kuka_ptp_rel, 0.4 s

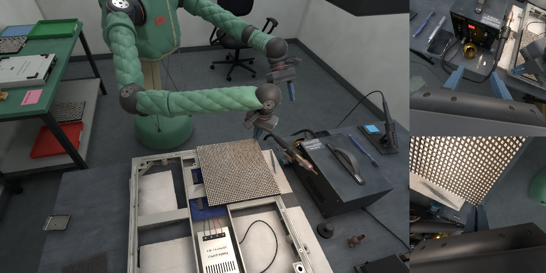R joints 70 43 -58 75 -106 100 118, 939 -393 89, 0 7 -100, -100 2 0, 3. L joints 73 5 -62 75 -133 71 26, 976 -231 183, 55 -38 -74, -58 -82 0, 60. Torso joints 535. Camera 1059 -1004 727, -35 57 -74, 84 54 2

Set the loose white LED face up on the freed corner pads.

R: PTP_REL {A1 -0.10, A2 0.16, A3 0.04, A4 0.14, A5 0.10, A6 0.03, A7 -0.01}
R: GRIP(12.0)
